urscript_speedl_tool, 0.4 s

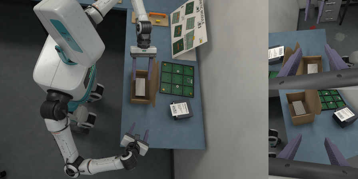R 163 1067 150, 31 71 64, 90 1 -44, 71. L 154 945 407, 4 71 -71, -100 0 -6, 69. Base. Camera 1259, 11 94 33, 99 -12 0

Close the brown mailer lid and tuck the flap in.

speedl(in_tool([-0.001, 0.001, -0.001, 0.00, 0.00, 0.00]), a=5) # right
rq_move(114) # right
speedl(in_tool([0.001, 0.001, 0.001, 0.00, 0.00, 0.00]), a=5) # left
rq_move(117) # left
set_base([0.015, 0.001, 0.334])
